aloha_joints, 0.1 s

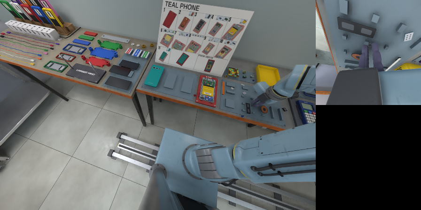R joints 66 17 42 123 -30 53 -148, 390 -194 838, 0 0 -100, 86 50 0, 8. Torso joints 342. Base. Camera 1 204 1310, 44 14 -89, 31 -95 0
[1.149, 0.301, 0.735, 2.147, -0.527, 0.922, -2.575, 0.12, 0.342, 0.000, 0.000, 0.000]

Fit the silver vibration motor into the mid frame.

[1.158, 0.287, 0.742, 2.137, -0.518, 0.944, -2.596, 0.00, 0.342, 0.000, 0.000, 0.000]
